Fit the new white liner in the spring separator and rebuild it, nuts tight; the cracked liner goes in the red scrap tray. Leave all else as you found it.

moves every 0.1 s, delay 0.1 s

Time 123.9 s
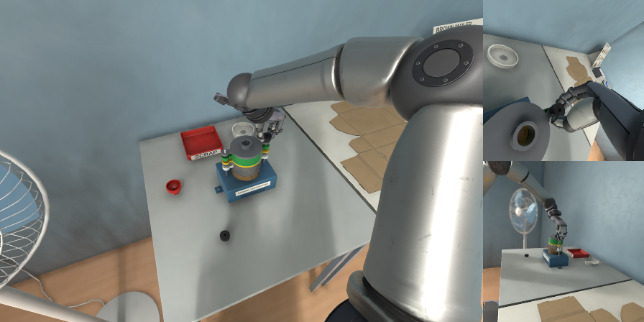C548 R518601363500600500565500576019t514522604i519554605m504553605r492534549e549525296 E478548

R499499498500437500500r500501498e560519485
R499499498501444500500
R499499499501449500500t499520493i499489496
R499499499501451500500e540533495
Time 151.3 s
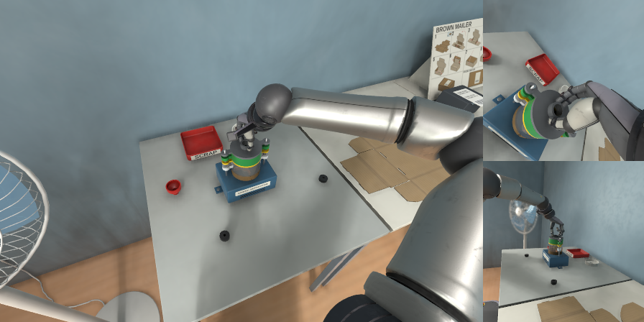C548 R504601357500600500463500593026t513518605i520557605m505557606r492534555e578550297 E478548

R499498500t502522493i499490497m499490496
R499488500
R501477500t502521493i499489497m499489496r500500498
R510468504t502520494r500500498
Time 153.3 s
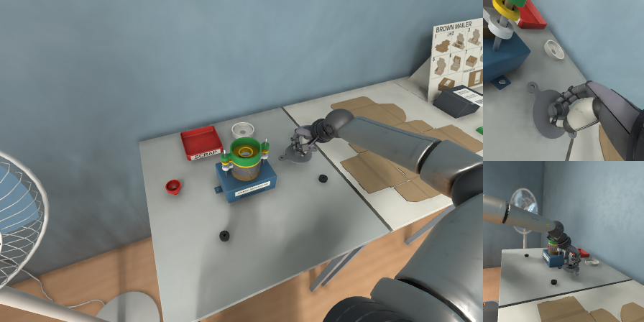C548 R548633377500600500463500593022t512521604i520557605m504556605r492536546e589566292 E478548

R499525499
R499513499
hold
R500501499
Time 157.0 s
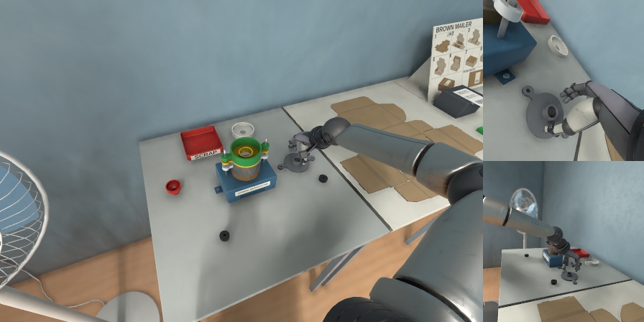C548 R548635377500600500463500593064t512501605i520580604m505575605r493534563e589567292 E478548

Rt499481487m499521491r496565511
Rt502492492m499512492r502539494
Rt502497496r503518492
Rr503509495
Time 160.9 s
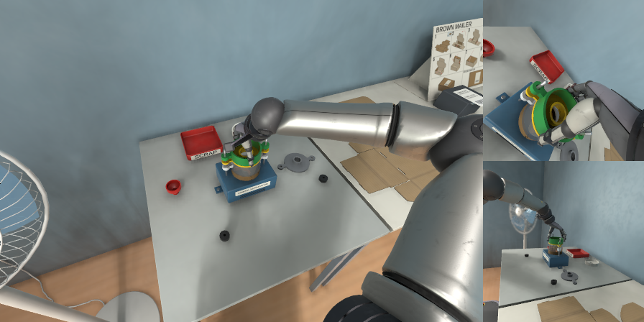C548 R503609357501600500463501593080t513491603i518588604m503586605r490584602e576551300 E478548

R499483500t500524504i499485504m501487500r500494501
R499471500i500488503r500495501
R499461499
R490461491m501490500r500498500
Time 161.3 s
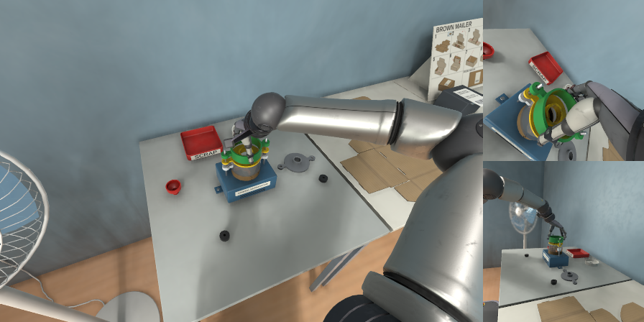C548 R503605357501600500463501593080t513489603i518588605m503584605r489582602e577550299 E478548

R475466477
R459479462
R447493451500500500500e471478507
R441505446e463479511
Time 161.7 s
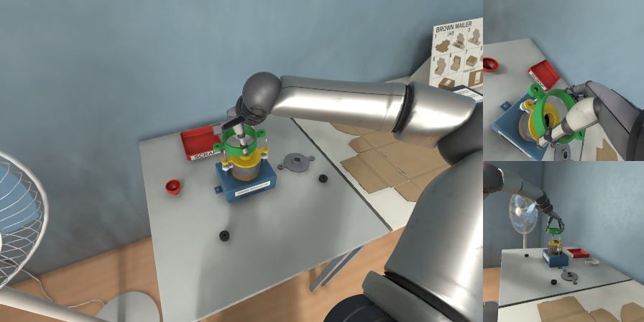C548 R497594352501600500463501593080t512488603i519587605m503583606r489581602e573544298 E478548

R439513445
R444523449500500501500
R453537456
R466550468i498488503r501498500e457504517
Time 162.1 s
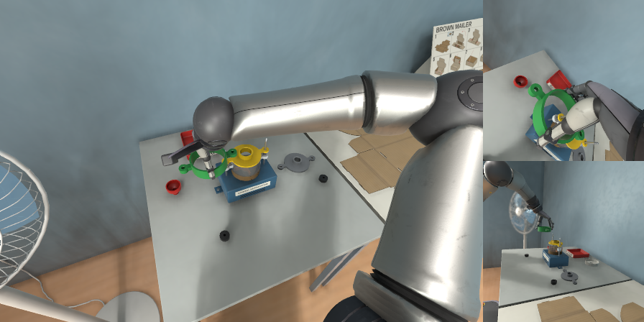C548 R478597335501600500463500593080t512488603i519587605m503583606r489582602e560537302 E478548

R480560481e466516519
R491566491e474525520
R497568497e479531520
R499565499
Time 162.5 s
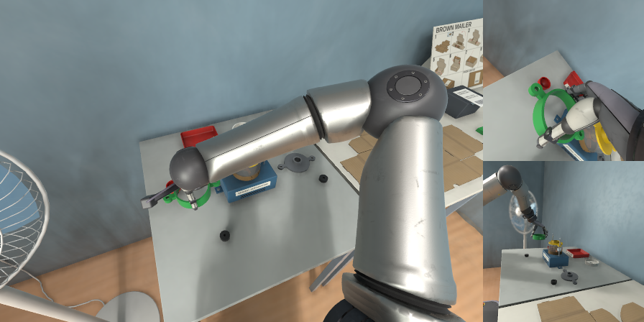C548 R470615327500600500463500593080t513488603i518587605m503584606r490582602e548540307 E478548

R499559499
R499547499
R500534499
R500521499
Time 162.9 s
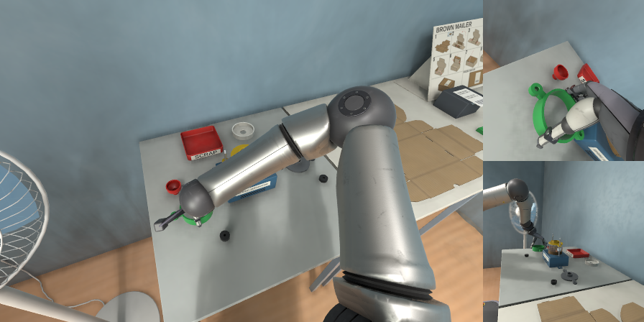C548 R469634327500600500463500593080t513488603i518587605m503584606r490582602e542549312 E478548

hold
hold
hold
hold
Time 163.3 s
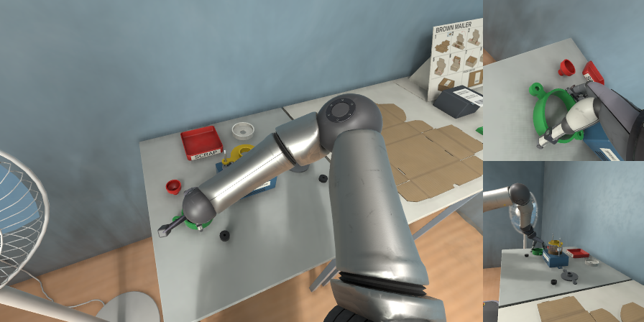C548 R469639327500600500463500593080t512488603i518587605m503584606r490582602e540552314 E478548

Rt500514504i499495502m500495500r500499500
Rt501500500i500499500m500499500r500499500
Rt500499500i500501500m500502500r500502500
Rt500499499i500502499m500503500r500503500
Rt500499499i500504498m500505500r500505500
Rt500495496i500509495m500511496r500512497
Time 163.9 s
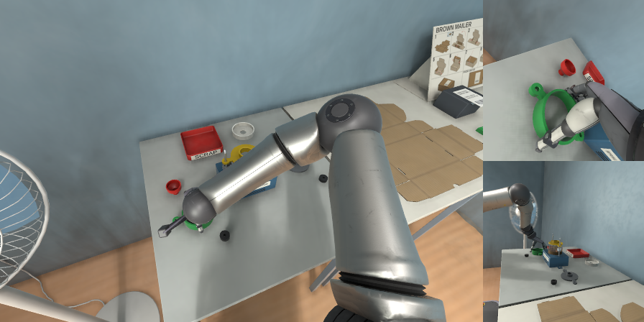C548 R469640327500600500463500593080t512484601i518588605m503586606r490584602e540552314 E478548

Ri500511494r500512496
Rt500498498i500508494
Rt502501501i500504497r500504498
hold
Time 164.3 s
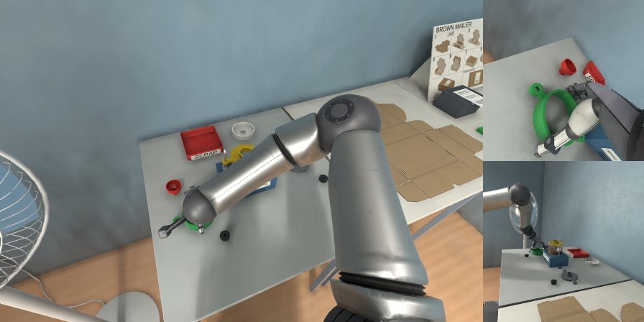C548 R469640327500600500463500593080t512480598i518596601m503596602r490596598e540553314 E478548

hold
Rt500501500
R500495499t499501500
R500488499
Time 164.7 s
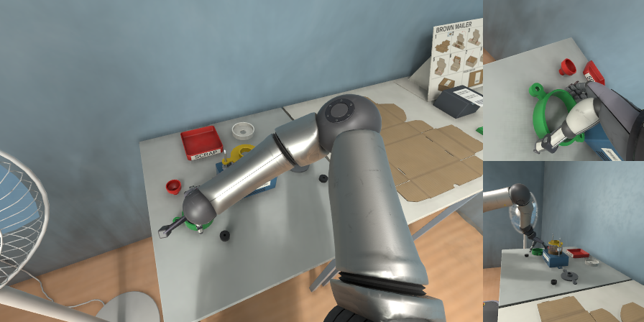C548 R469640327500600500463500593080t514482600i518597600m503596602r489597598e540553314 E478548

R500481499t499500500
R499478500
R499481500
hold
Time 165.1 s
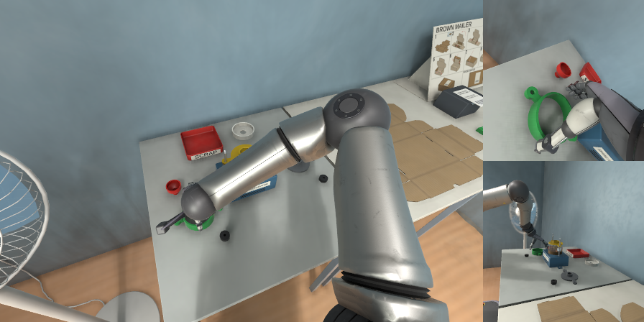C548 R469635327500600500463500593080t513483600i518597600m503596602r489597598e541550313 E478548

R500494499
hold
hold
hold
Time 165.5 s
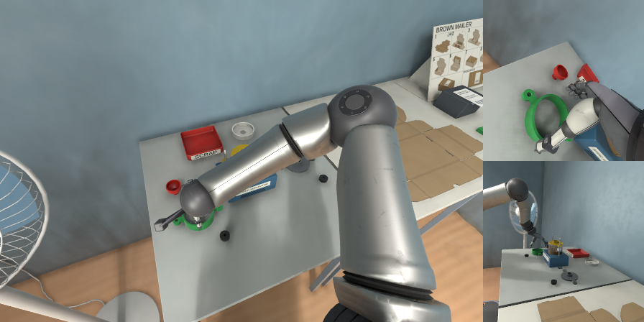C548 R470632327500600500463500593080t513483600i518597600m503596602r489597598e542548312 E478548

hold
Ri500499501r500499501
Rt500502502i501496503m501498501r500484502
Rt500505503i502494504m502496502r500451493
Rt500507503i502494503m502494503r502440468
Ri501495502r502458459
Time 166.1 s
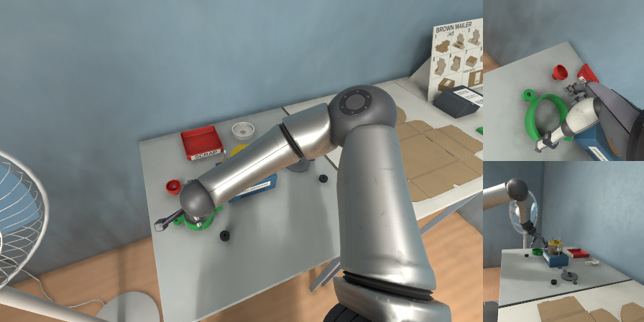C548 R470632327500600500463500593080t513485602i519593603m504594603r489563598e542548312 E478548

Rr502483466
Rm500499501
Rr500500494
Rr500500497
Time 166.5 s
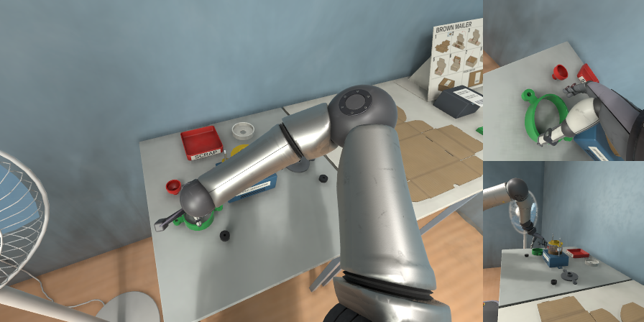C548 R470632327500600500463500593080t513490603i520589604m505590605r491533558e542548312 E478548

hold
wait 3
R499486499t500507501i500495501m500496500
R499470499t500517501i500485501m500488500
R500449500t500516501i500485501m500488500e517476487
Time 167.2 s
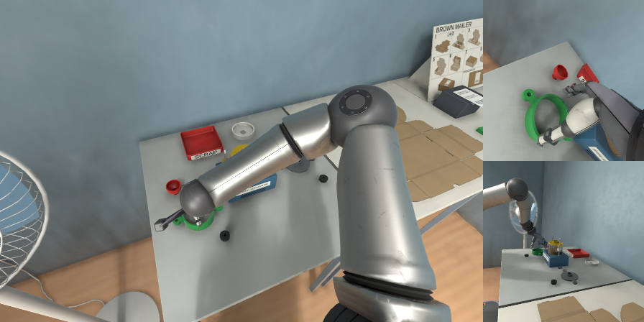C548 R470632327500600500463500593080t513491603i520588604m505589605r491534556e542547312 E478548

R504436503t500507500i500489500m500488500e524473482
R515433512t500504500m500495500e536476479
R527437522m500495500e545484478
R540449533t500506500i500498500m500499500e552497480
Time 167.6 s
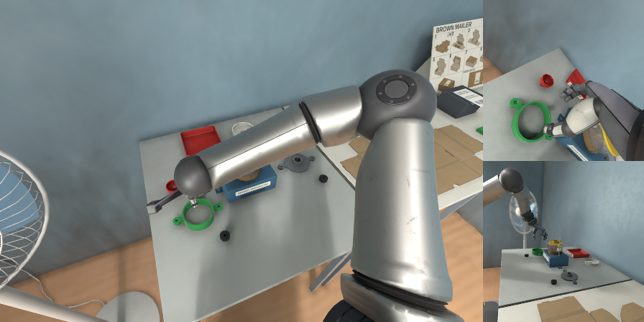C548 R471614328500600500463500593056t513505604i520573605m505575605r491534556e549539307 E478548

R549459541t500501500i500499500m500497500e554507481
R554467546e551514482
R556472548501500500500e545517483
R555482547e538520486
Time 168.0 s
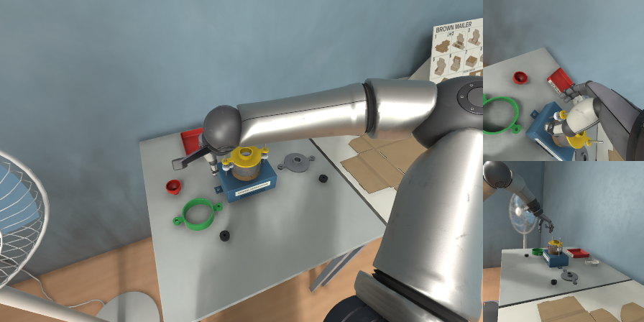C548 R485599340500600500463500593051t513508604i520571605m505572605r491534556e566540300 E478548

R551496544e530521490
R538519532e520521496
R523538519e510520502
R510543508
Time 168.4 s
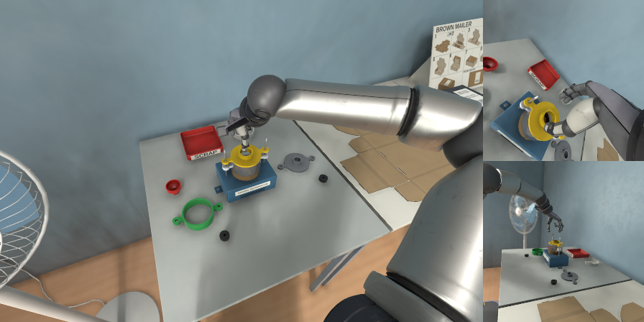C548 R501597355499600500463499593051t513507604i520571605m505572605r491534556e577546297 E478548

R502536502
R500522500
hold
hold
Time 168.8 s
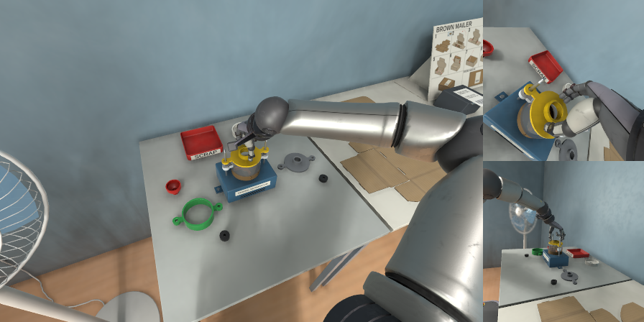C548 R504609357500600500463500593051t513507604i520571605m505572605r491534556e578550298 E478548

hold
R499500499
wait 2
Rt500506500i500495500m500495500
hold
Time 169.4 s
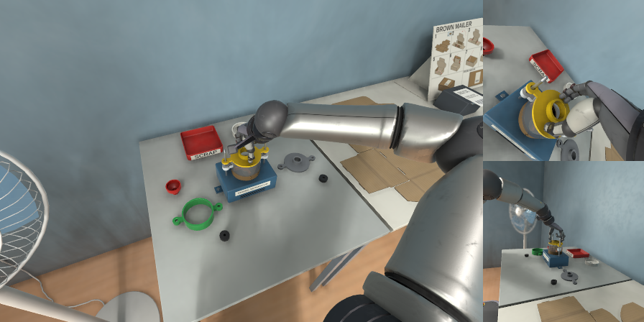C548 R504610357500600501463499593051t513507604i520571605m505572605r491534556e578550298 E478548

Ri500495500m500495500
Rt500504500i500495500m500495500
Rt500504500i500495500m500495500
Ri500495500m500495500
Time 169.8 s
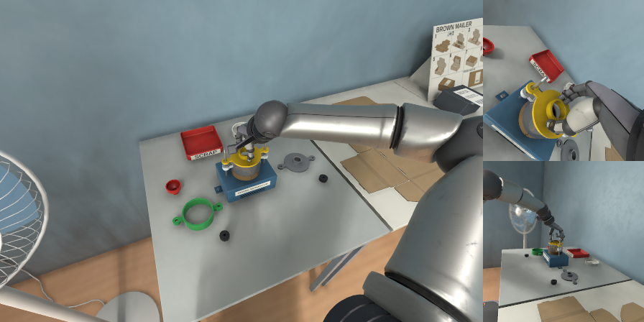C548 R504610357500600501463499593040t513513604i520565605m505566605r491534556e578550298 E478548

Rt499500500i500495500m500495500
Rt500503500i500499500m500498499
Rt501512498i500495499m500495498r500500498
Rt501521496i499492498m500492497
R500494499t501522495i499491498m500491497r500500497
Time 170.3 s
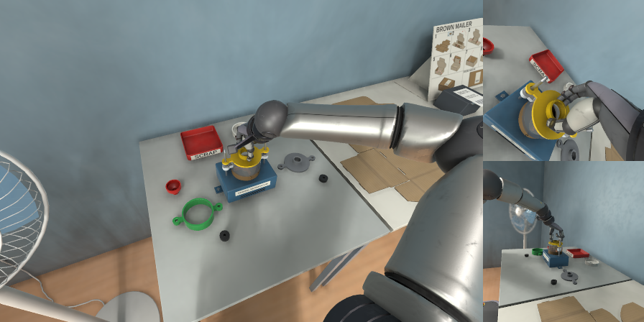C548 R504610357500600500463499593034t513515604i520562605m505562605r491534555e578550298 E478548

R499484500t501522495i499489498m500489497
R499473500r500500498
R499466499r500500498
R500461498t501521494r500500498
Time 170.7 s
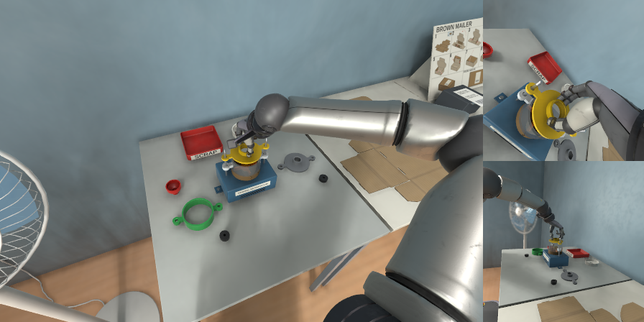C548 R504605357499600501463499593032t513516605i520561605m505562605r491534552e578549298 E478548

R500458498500499499500
R502466488500493499500r500501498
R507482471500482499500e524514485
R511506456499473500500
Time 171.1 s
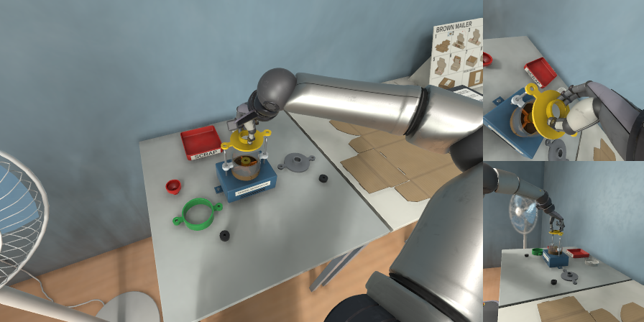C548 R504593355500600501460500592032t513517604i520561605m505562605r491534550e578546295 E478548

R514527448499468500500r500501498
R514542445500467500500
R513549445500467500500
R512553449500469500500
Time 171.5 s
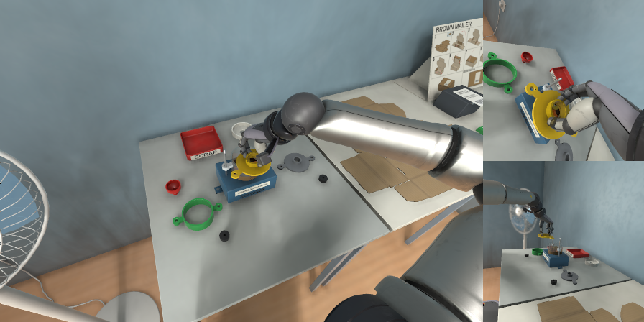C548 R509602339500600500431500573032t513517604i520561605m505562605r491535548e590558289 E478548

R510557456499473500500
R507560467499480500500
R504562479500487500500
R502558489
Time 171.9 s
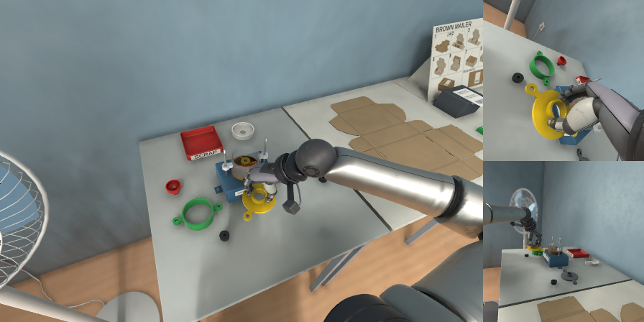C548 R512620326500600500414500550032t513517604i520561605m505562605r491535547e598574280 E478548

R501551495
R500540498
R499529499
R499518499
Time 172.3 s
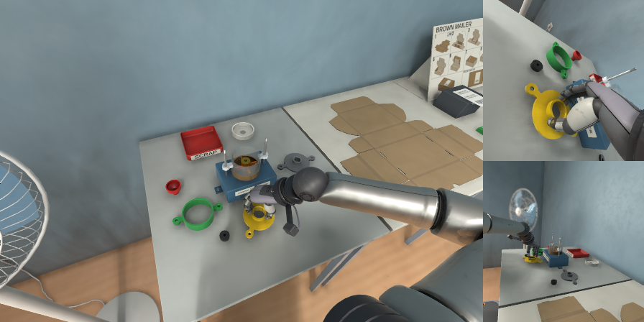C548 R513636324500600500412500547032t513517604i520561605m505562605r491535547e598576280 E478548

hold
hold
hold
hold
Rt501511498i499494499m500494499
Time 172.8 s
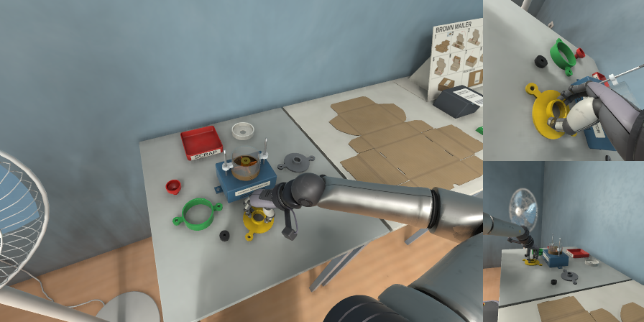C548 R513640324500600500412500547033t513516604i520561605m505562605r491535547e597575281 E478548

Rt501500500i500499500m500499500
Rt500499500i500502500m500502500
Rt500498500i500503500m500503500
Rt500497500i500504500m500504500
Rt500493500i500508500m500507500r500499502
Rt500493500i500508500m500507500r500499504
Rr500499505
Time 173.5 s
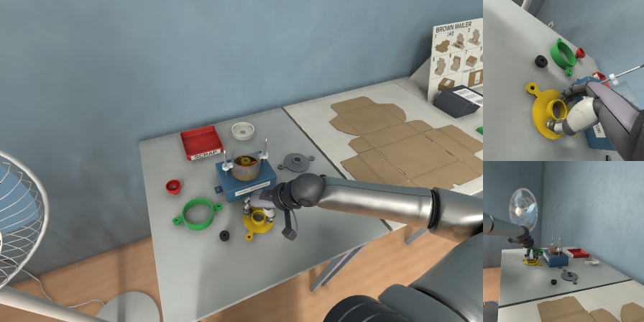C548 R513640324500600500412500547042t513512604i520566606m505567606r491535548e597575281 E478548

Ri500502500r500499505
Rr500500504
Rr500500503
hold
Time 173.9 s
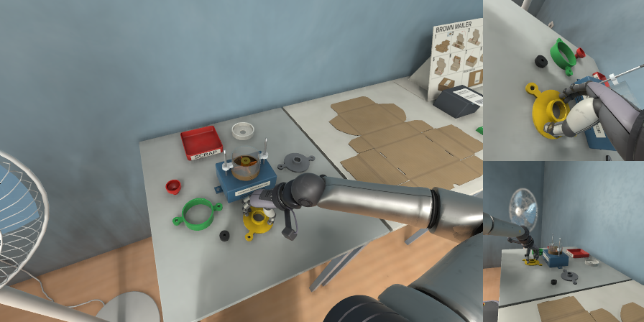C548 R513640324500600500412500547052t513507604i520572606m505572606r491534554e597575281 E478548

R500491500
R500477500
R499464500
R499457500
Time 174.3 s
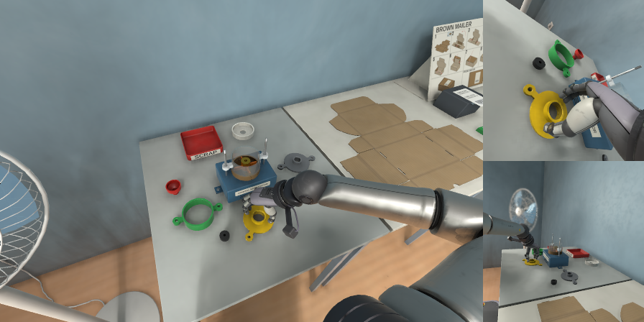C548 R513636324500600500412500547053t513507604i520572606m505572606r491534555e598575280 E478548

R499463500
R499476499
hold
hold
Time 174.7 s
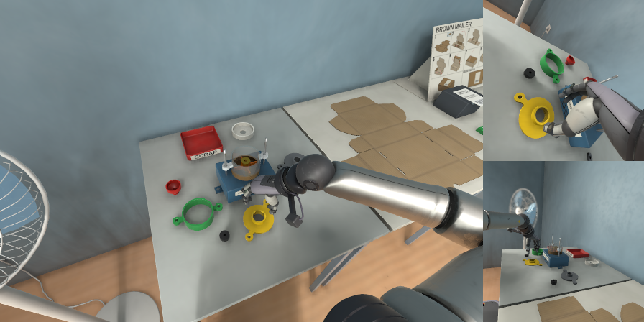C548 R513625324500600500412500547053t513507604i520572606m505572606r491534555e599577278 E478548

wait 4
R499500501
hold
hold
hold
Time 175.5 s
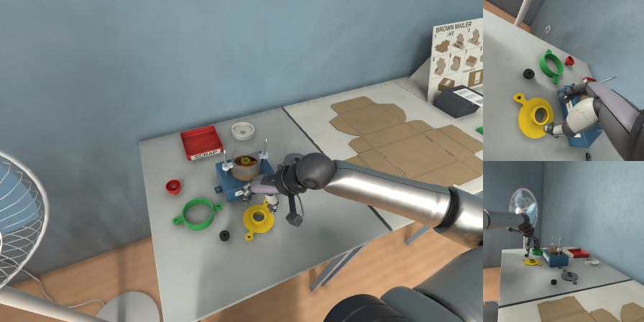C548 R513625324500600500412500547053t513507604i520572606m505572605r491534555e598577278 E478548

hold
Rt499499500i500502499
Rt499490500i499512498m500507499r500500505
Rt499476496i499526493m499520496r499506523
Rt500469489i498533487m499531490r498540541
Rt498473485i498526486m498530487r497564531
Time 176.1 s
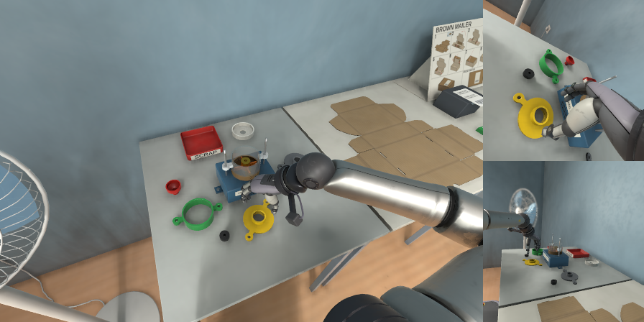C548 R513625324500600500412500547072t512497604i520584604m505579605r491534563e598576278 E478548

Rt500483487r498565511
Rm499510493r501540494
Rm500504497r501518492
Rt501499499r501510494
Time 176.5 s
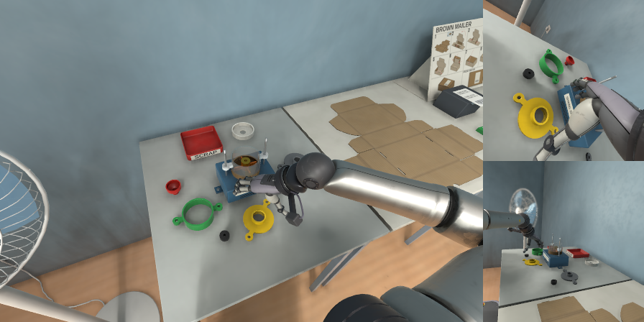C548 R513625324500600500412500547080t512470590i518609590m503609592r489601593e598576278 E478548

R499492500t501506506i500492507m500491508r500493506
R499480500t500512509i500488509m500488509r500490508
R496464507500504500500i500488509m500488509r500489508
R493452518500511500500t500508506i500494504m500494504r500496503
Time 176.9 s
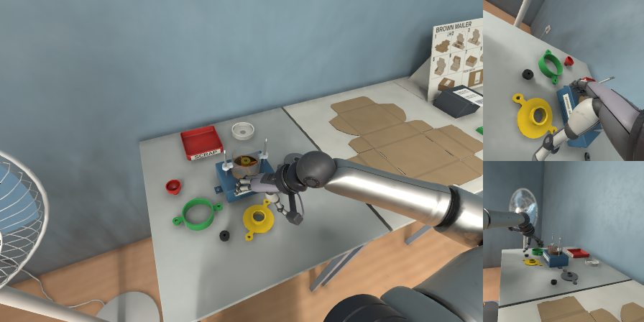C548 R513623324500600500412500547080t513474594i518604595m503604597r490602595e598576278 E478548

R488451535500522499500t500504503i500497502m500497502r500498501
R483458551500532499500t500498500m500499500
R479470562500539500500t500499498i500494502m500496501
R477482568500542500500t500497498i500499500m500499500e452446540
